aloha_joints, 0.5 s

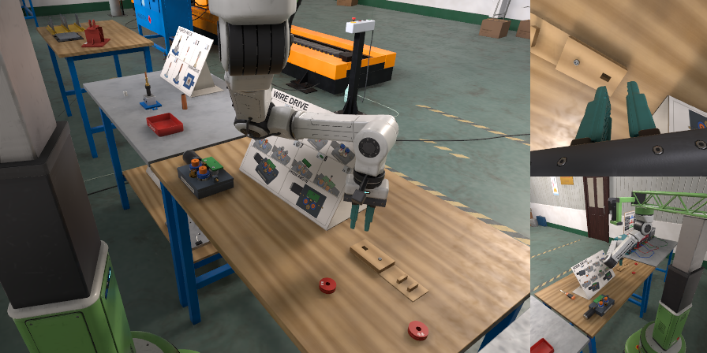R joints -86 49 111 126 -46 -100 -107, 593 15 96, -1 0 -100, -89 45 1, 22. Torso joints 595. Base. Camera 205 -677 695, 18 83 -52, 98 -21 0
[-1.507, 0.853, 1.939, 2.194, -0.794, -1.744, -1.862, 0.24, 0.595, 0.000, 0.000, 0.000]

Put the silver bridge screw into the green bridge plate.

[-1.340, 0.699, 1.856, 2.044, -0.677, -1.758, -1.983, 0.24, 0.595, 0.000, 0.000, 0.000]
